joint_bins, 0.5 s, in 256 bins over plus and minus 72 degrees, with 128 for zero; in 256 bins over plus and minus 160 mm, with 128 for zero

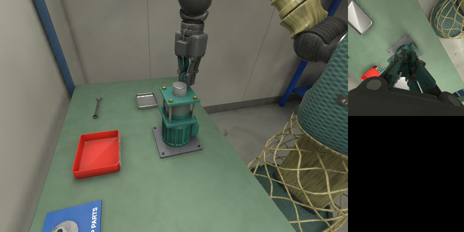R joints 152 46 27 123 -60 -65 21, 598 -290 987, 0 -1 -100, -43 90 0, 8. Torso joints 549. Camera 869 151 1234, -37 -70 -61, -90 43 5

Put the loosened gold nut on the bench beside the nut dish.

118 139 143 128 120 117 30 0 128
